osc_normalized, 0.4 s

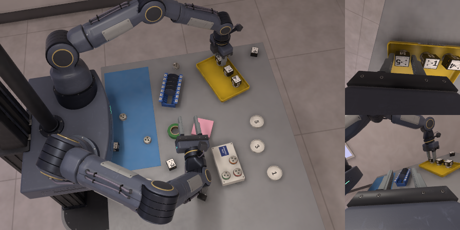R 460 -38 156, 0 100 2, 97 1 -25, 48. L 651 304 31, 0 0 -100, 34 -94 0, 44. Base. Camera 404 -659 1326, 0 49 -87, 99 -13 -7

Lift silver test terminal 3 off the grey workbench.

[0.000, 0.000, 0.000, 0.000, 0.000, 0.000, 0.13, -0.061, 0.003, 0.455, 0.002, -0.003, 0.029, 0.20, 0.000, 0.000, 0.000]
